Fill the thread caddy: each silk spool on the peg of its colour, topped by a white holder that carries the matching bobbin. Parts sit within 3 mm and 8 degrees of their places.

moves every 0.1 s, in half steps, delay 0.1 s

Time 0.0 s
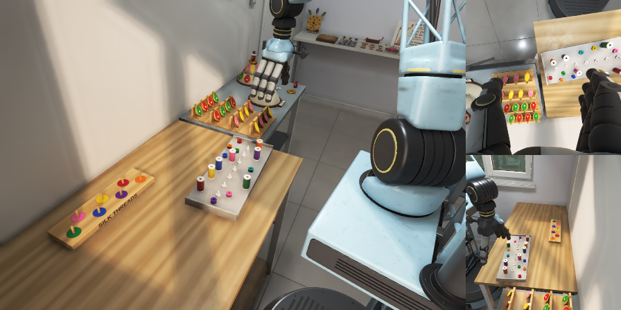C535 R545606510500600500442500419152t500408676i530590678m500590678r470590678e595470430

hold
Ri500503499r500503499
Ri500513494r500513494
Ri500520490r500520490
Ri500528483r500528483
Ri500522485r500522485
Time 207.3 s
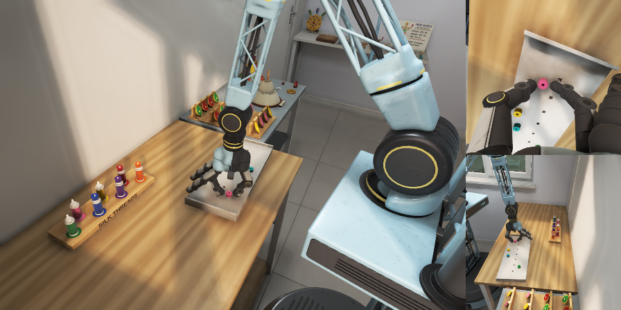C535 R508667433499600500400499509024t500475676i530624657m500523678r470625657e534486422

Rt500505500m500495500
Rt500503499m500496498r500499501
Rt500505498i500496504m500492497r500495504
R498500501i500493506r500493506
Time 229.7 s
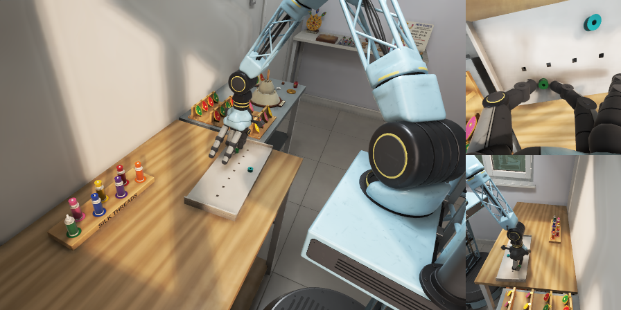C535 R515667498500600499443499418024t500475676i530625657m500522678r470625657e570501466

Rm500495500
Rt500501500m500497499
Rt500504499i500496503m500493498r500496504
R498500499t500505498i500493506m500492497r500493506
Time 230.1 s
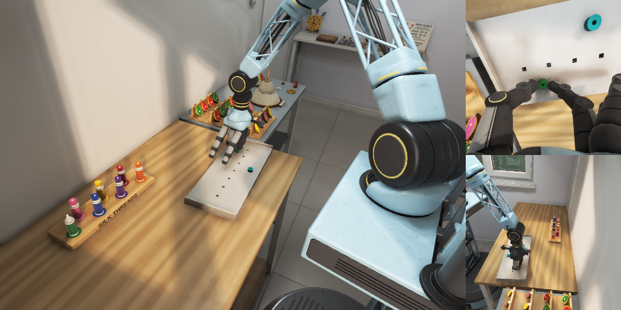C535 R515667498500600499443499418017t500478676i530624658m500518678r470624657e570501466

R498490499i500493506r500493506
R498474501t500506498i500492506r500492506
R499446498i500492506r500492506
R496424493i500492506r500492506
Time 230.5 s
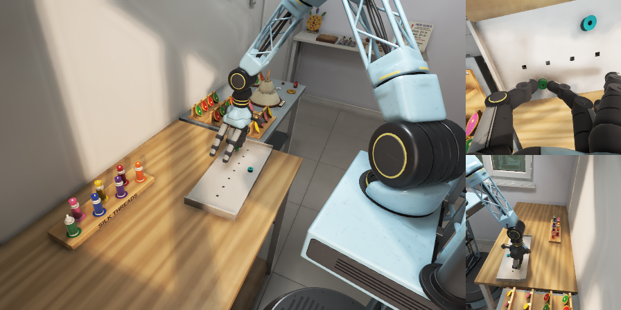C535 R515661498499600499443498418015t500478675i530614665m500517678r470615665e573498463

R480414480t500505499i500492505r500492505
R464420466
R445442449i500496502r500496502
R431464436i500495503r500495503
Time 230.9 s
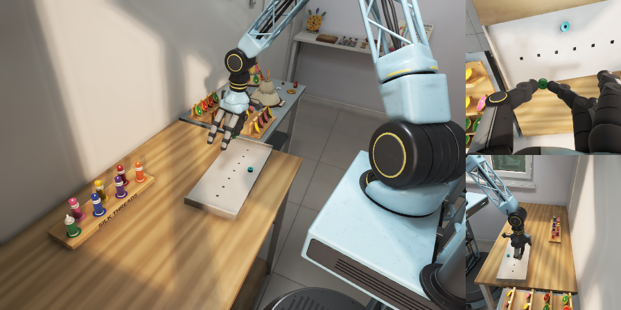C535 R508645491499600499443499418015t500478676i530606671m500517678r470606670e574488454

R423484428i500494503r500494503
R420496424500502500500
R420502424
R420500424
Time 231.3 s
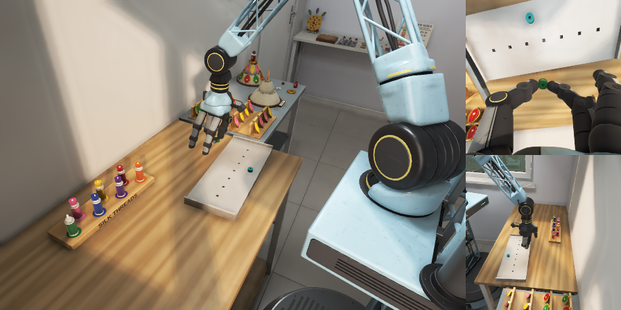C535 R491643475499600499442499419015t500479676i530600674m500517678r470600673e562487447

R420500424
R420500424
R420500424e447512479
R420500424e447512479
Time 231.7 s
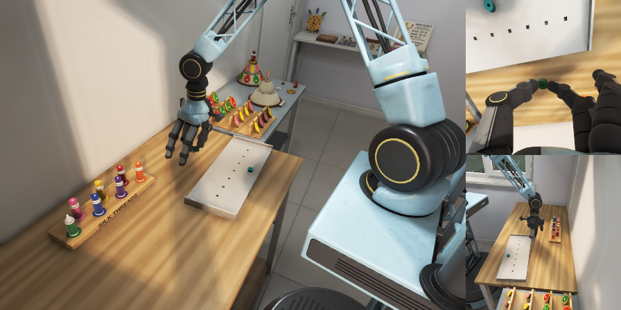C535 R474643459500600499442499419015t500479676i530600674m500517678r470600673e550488442

R422500424e446512475
R422500424
R420500424
R420500424
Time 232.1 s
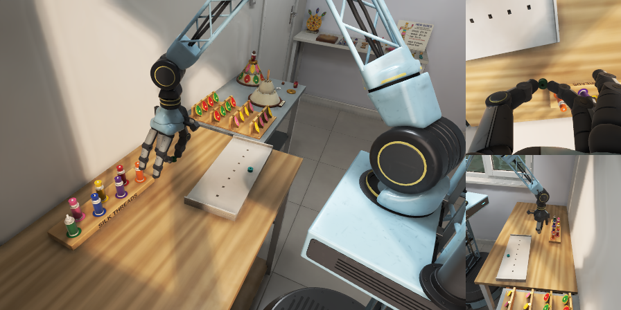C535 R457643443499600499442499419015t500479676i530600674m500517678r470600673e538491436

R420500424
R420500424
R422500426
R422500426
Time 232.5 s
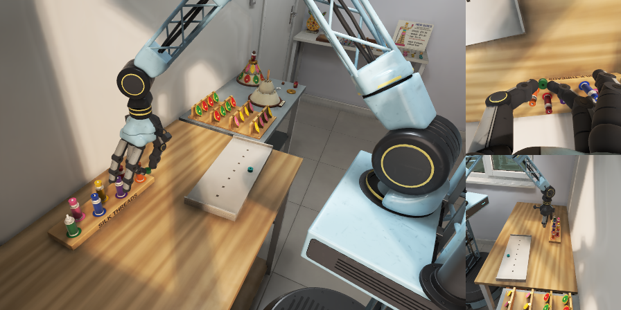C535 R440643426500600499442499419015t500479676i530600674m500517678r470600673e525496428

R420500424
R420500424
R422500424
R420500424
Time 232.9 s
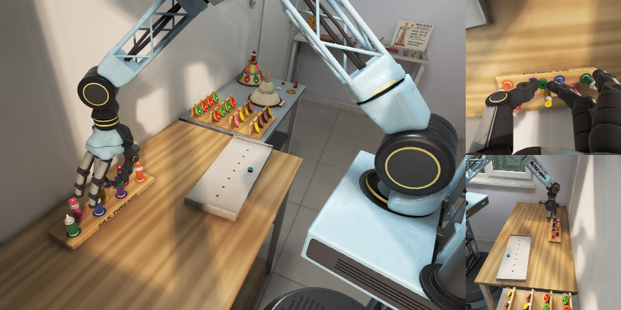C535 R422643410500600499442499419015t500479676i530600674m500517678r470600673e513503420

R420500426
R422502426e446544463
R428508432e451546465
R439514444e456544466
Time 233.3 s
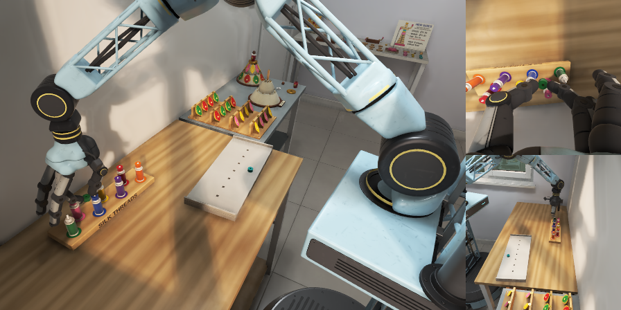C535 R406644394500600499442499419015t500479676i530600674m500517678r470600673e502512412

R458516459e466534474
R475514476e480522487
R489508490
hold
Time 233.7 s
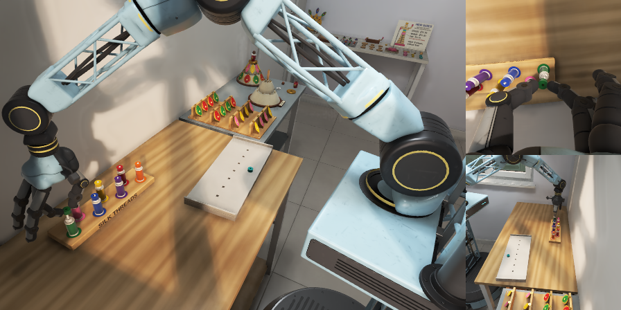C535 R399647388499600499442499419015t500479676i530600674m500517678r470600673e497518408

hold
Rt500505498m500495499
R500500500
R501502498
